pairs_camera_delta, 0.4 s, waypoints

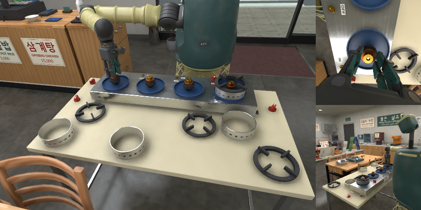R -236 -174 1073, 5 78 63, -47 57 -67, 37. Base. Camera 665, -6 -78 -62

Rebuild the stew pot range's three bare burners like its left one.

position x=-1 y=+0 z=+0 rotation rx=-2.7 ry=-37.1 rz=-30.2 | base forward=+0 left=+0 turn_left=+0.0
